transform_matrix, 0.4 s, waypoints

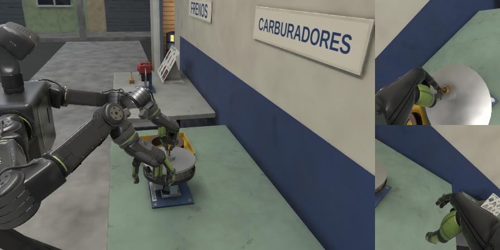R 433 -333 250, 0 0 -100, 96 -26 0, 75, tips 15 2 124, 23 92 125, 6 92 125, -10 40 66, -22 39 60. L 532 -31 193, 0 0 -100, -98 17 0, 0, tips 15 -40 124, 16 -54 125, 7 -45 63, -10 -43 56, -22 -42 51. Base. Camera 357 -1095 747, 21 90 -39, 98 -22 1
right matrix: 0.264 0.964 -0.001 0.433 0.964 -0.264 -0.004 -0.333 -0.004 0.000 -1.000 0.250; gripper: 0.075; thumb: 0.015 0.002 0.124; index: 0.023 0.092 0.125; middle: 0.006 0.092 0.125; ring: -0.010 0.040 0.066; little: -0.022 0.039 0.060
left matrix: -0.174 -0.985 -0.003 0.532 -0.985 0.174 0.003 -0.031 -0.003 0.004 -1.000 0.193; gripper: 0.000; thumb: 0.015 -0.040 0.124; index: 0.016 -0.054 0.125; middle: 0.007 -0.045 0.063; ring: -0.010 -0.043 0.056; little: -0.022 -0.042 0.051
base: 0.000 0.000 0.000

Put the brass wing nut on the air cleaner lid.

right matrix: 0.263 0.965 -0.001 0.433 0.965 -0.263 -0.004 -0.333 -0.004 0.000 -1.000 0.250; thumb: 0.015 0.001 0.124; index: 0.024 0.092 0.125; little: -0.021 0.039 0.059
left matrix: -0.173 -0.985 0.011 0.534 -0.982 0.174 0.070 -0.030 -0.071 0.001 -0.997 0.196; thumb: 0.016 -0.049 0.121; index: 0.018 -0.043 0.121; ring: -0.011 -0.042 0.056
